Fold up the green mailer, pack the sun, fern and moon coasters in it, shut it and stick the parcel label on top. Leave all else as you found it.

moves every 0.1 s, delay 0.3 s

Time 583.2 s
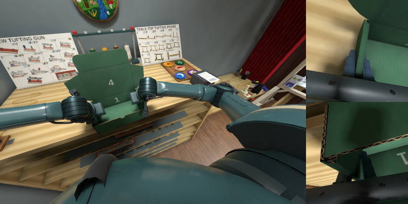C545 R480597350473581552409497458017e569567326 L428602328477582552591500541009e382535258

R502505502
hold
hold
R497508505499500499500
R495511508499498499500
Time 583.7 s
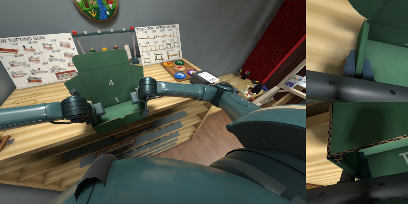C545 R481598351475581553409499458010e568566326 L428602328477582552591500541009e382535258

R495516508
R497520506
R498522505
R498523504
R498523504
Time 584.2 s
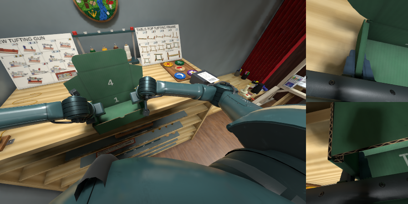C545 R480598352474581553411500455010e568567327 L427602328476582551590500543009e382535259

R498522503
R498522503
hold
hold
hold
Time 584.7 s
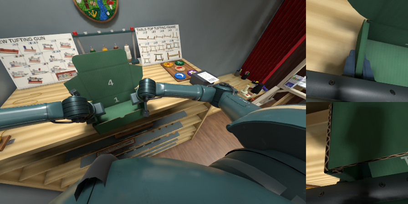C544 R479600353474581553410500455010e568567326 L427602329476582551590500543009e382535259

hold
R498521503
hold
R498516503 L501504501
R498506503 L501500501
